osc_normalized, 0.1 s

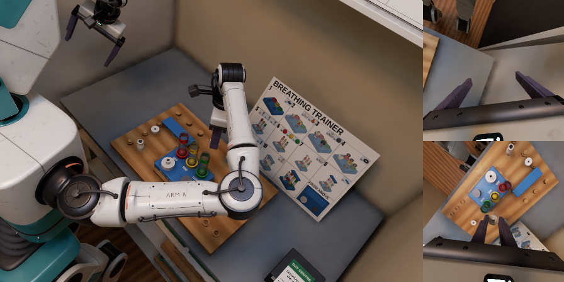R 461 -312 206, 1 -1 -100, 92 39 0, 29. L 454 194 271, -12 44 -89, -30 84 45, 128. Base. Camera -121 -554 993, 57 25 -78, 55 -82 14

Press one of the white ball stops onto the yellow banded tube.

[-0.045, 0.108, -0.006, 0.000, 0.000, 0.000, 0.77, 0.000, 0.000, 0.000, 0.000, 0.000, 0.000, -1.00, 0.000, 0.000, 0.000]
